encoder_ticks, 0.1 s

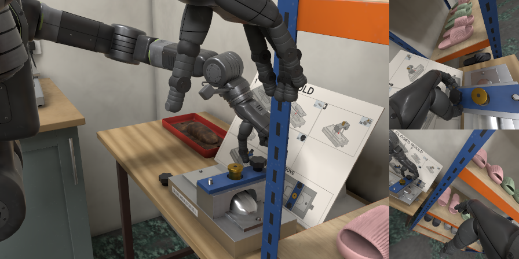R joints 102 109 -62 137 -82 87 -150, 252 -391 406, 0 0 -100, 100 0 0, 96, tips 15 -12 123, 21 106 124, 4 106 125, -13 107 122, -28 104 102. L joints 70 16 -84 79 66 -50 8, 512 -63 128, -1 0 -100, -55 84 1, 44, tips 15 -17 124, 24 -76 126, 6 -76 125, -10 -40 66, -22 -39 60. Torso joints 378. Base. Camera 62 -744 524, 37 85 -37, 92 -40 -1
3205,3285,1345,3611,1116,3036,346,96,15,-12,123,21,106,124,4,106,125,-13,107,122,-28,104,102,2844,2228,1089,2945,2805,1483,2137,44,15,-17,124,24,-76,126,6,-76,125,-10,-40,66,-22,-39,60,378,0,0,2048

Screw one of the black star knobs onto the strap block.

3205,3285,1345,3611,1116,3036,346,96,15,-12,123,21,106,124,4,106,125,-13,107,122,-28,104,102,2801,2213,1124,3011,2555,1363,2499,44,15,-17,124,24,-76,126,6,-76,126,-10,-40,66,-22,-39,60,378,0,0,2048
